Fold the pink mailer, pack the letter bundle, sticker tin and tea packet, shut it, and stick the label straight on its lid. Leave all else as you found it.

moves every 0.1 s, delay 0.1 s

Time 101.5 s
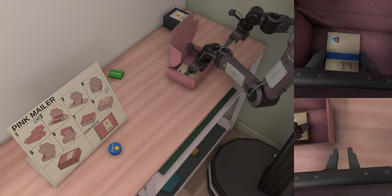C551 R601739535467592522556500583022e706695505 L552767513461588527557500582089e604697416

L501498499
L501480499
L500455498
L498447492
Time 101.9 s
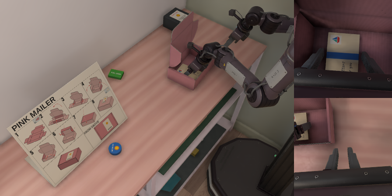C551 R601739535467592522556500583022e706695505 L552763513461588527557500582091e604697415

L494455482500499500500
L487473466499496499500
L481489450499495499500
L478498442500495499500
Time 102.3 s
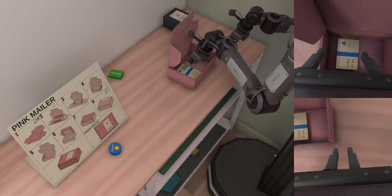C551 R601739535467592522556500583022e706695505 L549745505461589526555500584091e603697407

L477500440500495500500
L476501441499494500500
L474501443499494499500
L471502447500494499500
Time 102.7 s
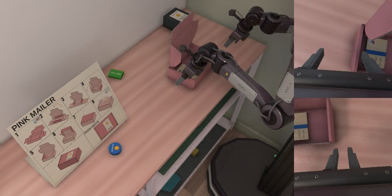C551 R601739535467592522556500583022e706695505 L539744480460589522548500588091e614698395

L467504450500494500500e514501507
L462506452499494500500
L458508454499494499500
L456509456499495499500
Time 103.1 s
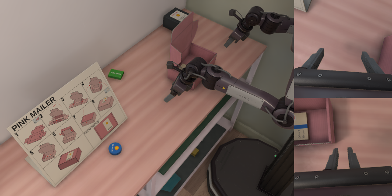C551 R601739535467592522556500583022e706695505 L524746457460590518540499592091e622698398

L456508456499495500500
L457508456500494500500
L457508456500494500500
L457508456499494499500
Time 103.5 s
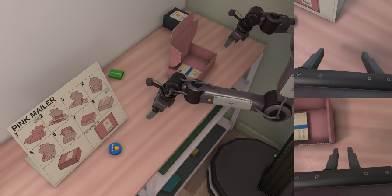C551 R601739535467592522556500583022e706695505 L503751438460590514532499595091e612699405

L456507456499494499500
L456507457500495500500
L457507457500495500500
L458507457499494500500
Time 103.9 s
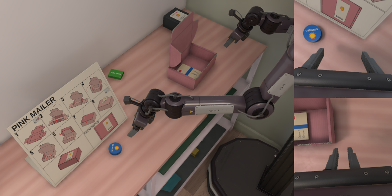C551 R601739535467592522556500583022e706695505 L483755419460591511525499597091e594695404

L458507457499494500500
L471504469499496500500
L490500488
L501499499
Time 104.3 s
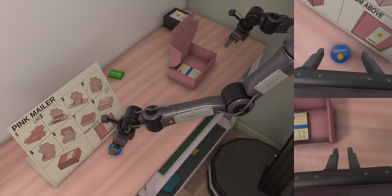C551 R600739535467592522556499583022e706695505 L466758402460591508517499599091e575684400

hold
L503498501500500500473
L503506500
L504516499
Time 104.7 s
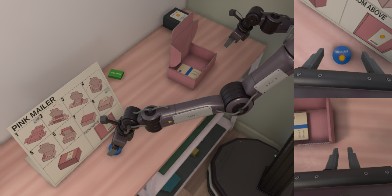C551 R601739535467592522556500583022e706695505 L466758401460591507517500599091e575684400

L504520499
L503517500
L502509500
L501502501
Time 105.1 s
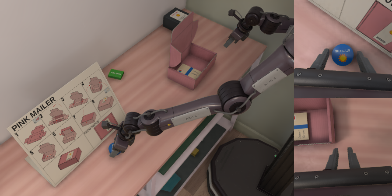C551 R601739535467592522556499583022e706695505 L467767401460592507517500599064e572682400

L502499500
hold
hold
hold
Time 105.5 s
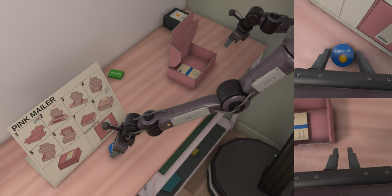C551 R601739535467592522556500583022e706695505 L466768401460591507517500599064e572682400

L502498501
L503498502
L503498502
hold
hold
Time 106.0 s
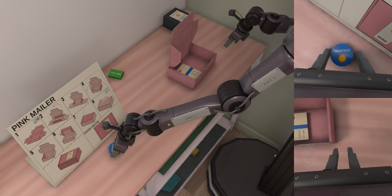C551 R601739535467592522556500583022e706695505 L467767401460591507517500599064e572682400

L502499500500500500497
hold
L501498500500500501496
hold
L502498501500500500500
L502498501500500500497
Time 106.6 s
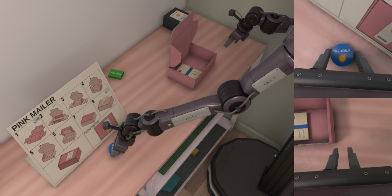C551 R601739535467592522556500583022e706695505 L467767401460591507517500599060e572682400

hold
L502499500500500500497
hold
L501498500500500500497
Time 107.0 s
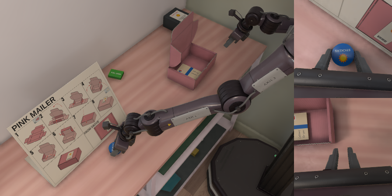C551 R601739535467592522556500583022e706695505 L467767401460591507517500599054e572682400

hold
hold
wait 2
L507479507
L514461514500501500500
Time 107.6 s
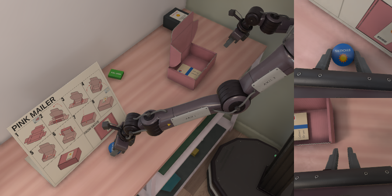C551 R601739535467592522556500583022e706695505 L467767401460591507517500599053e572682400

L527467527500503500500
L539482540500505500500
L545491548500506500500
L544492549500506500500
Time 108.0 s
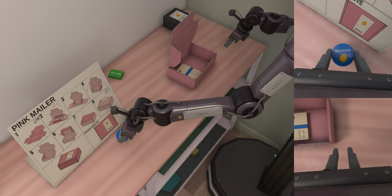C551 R601739535467592522556500583022e706695505 L477755413460591509521500598053e588692402

L544492548500506500500
L544492548500506500500
L544492548500505500500
L544492547500505500500
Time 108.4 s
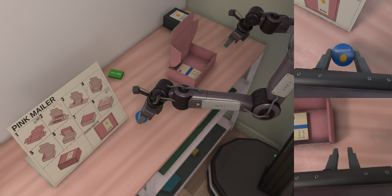C551 R601739535467592522556500583022e706695505 L497752434461591512529500596053e605698405

L544492547500506500500
L544492547501506500500
L543492547501506500500
L543492547500506500500
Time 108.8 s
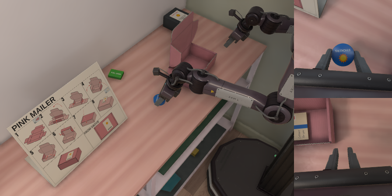C551 R601739535467592522556500583022e706695505 L516748455462591515537500593053e616699401

L543492547500505500500
L543492547500505499500
L542494548500506499500
L541496550500506500500
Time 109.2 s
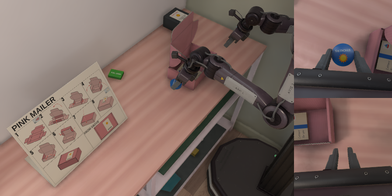C551 R601739535467592522556500583022e706695505 L535745476463591518545500589053e613698396

L536498552500506500500
L529499555501506500500
L520500559501506500500
L512500559500506500500
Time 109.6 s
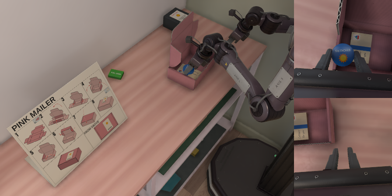C551 R601739535467592522556500583022e706695505 L550744499465591521552501585053e603697403

L506499539
L503499513
hold
hold
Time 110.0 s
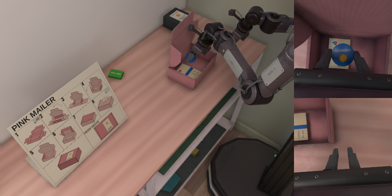C551 R601740536467592522556500583022e706695505 L554745516466591522557501582053e599696417

hold
hold
L500500500
L499501499
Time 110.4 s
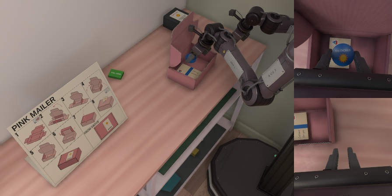C551 R601739535467592522556500583022e706695505 L554744515466591523557501582053e600696417

hold
hold
L500522497501500500500
L499544497
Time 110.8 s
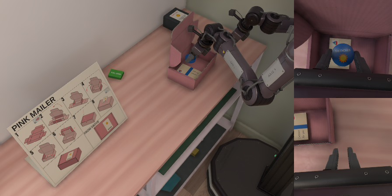C551 R601739535467592522556500583022e706695505 L553745515466591523557501582053e600696417

L499545497
L500533499
L501517499
hold
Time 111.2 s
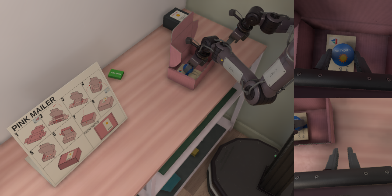C551 R601739535467592522556500583022e706695505 L553763515466591523557500582053e603697419

L501499498
hold
hold
hold
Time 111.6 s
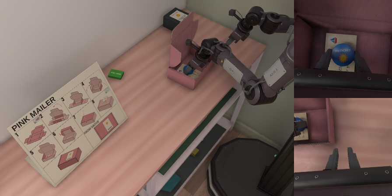C551 R601739535467592522556500583022e706695505 L553764515466591523557500582053e603697419

hold
hold
hold
L500499499500500499513
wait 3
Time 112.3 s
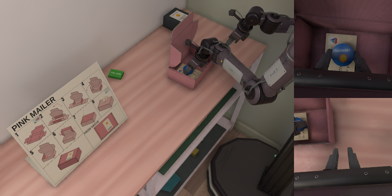C551 R601739535467592522556500583022e706695505 L553764515467592523557500582058e603697419

hold
hold
L501485499
L501461499
L501451492
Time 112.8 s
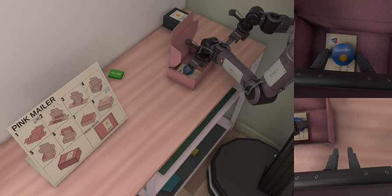C551 R601739535467592522556500583022e706695505 L553761515467592523557499582066e603697418

L502458481
L504472465
L505484451
L506492442
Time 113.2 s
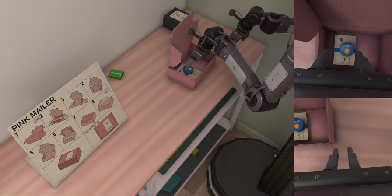C551 R601739535467592522556500583022e706695505 L554743507467591523557499582066e603697409

L506495440499499500500
L506495441
L507494442500499499500
L506495455
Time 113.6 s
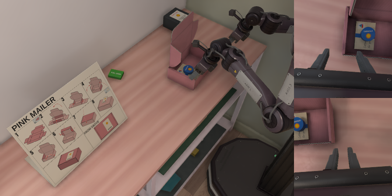C551 R601739535467592522556500583022e706695505 L556740481467592523556500583066e615696388

L503498479499499500500
L500500496
hold
hold
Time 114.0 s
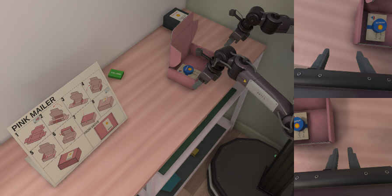C551 R601739535467592522556500583022e706695505 L557739469467592522555499583066e625694382

hold
hold
L504499499
hold
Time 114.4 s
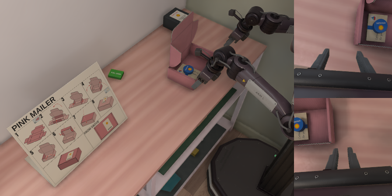C551 R601739535467592522556500583022e706695505 L557739469468592522555500583066e624694382

hold
hold
L501500500 B500501497
B500502489
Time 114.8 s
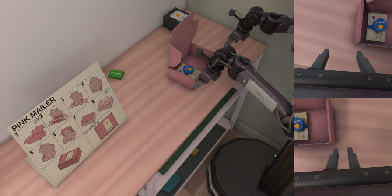C551 R601739535467592522556500583022e706695505 L557739469468592522555500583066e624694381

B499505478
B499508466
B499510455
B499511446
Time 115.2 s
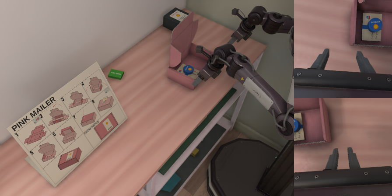C551 R606739537469592524561500579022e709695501 L558739475469592524560500580066e619694382

B498513439
B498515433
B499516428
B499516425
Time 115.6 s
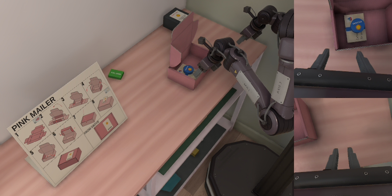C551 R621739541474592530574500567022e716695486 L563739489474592529574500567066e605694387

B498517424
B498517425
B499516428
B499514433
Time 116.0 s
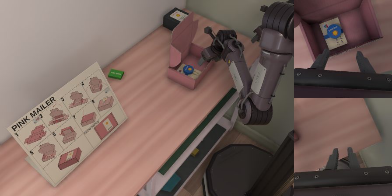C551 R640739543481592535588500548022e720695467 L572739505482592535588500548066e589694396

B499513439
B499511447
B499509456
B499507467
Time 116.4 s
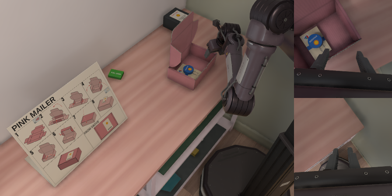C551 R656739540488592538595500530022e720695451 L582739516488592537595500530066e578694406

B499505478
B499502490
hold
hold
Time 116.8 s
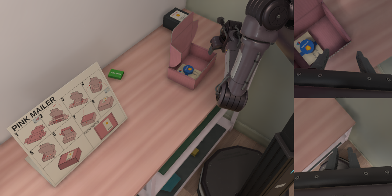C551 R662739538491592539597500523022e719695445 L586739520491592538597500523066e575694410

hold
hold
hold
L478501484502495501500
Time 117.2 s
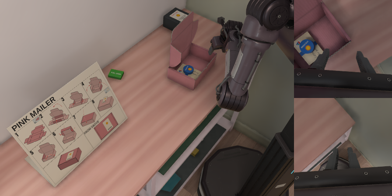C551 R663739539491592539597500523022e719695445 L586739520491592538597500523066e575694410

L457503468503489503500
L450503462504487504500
L450503463505488504500
L450504464504488504500
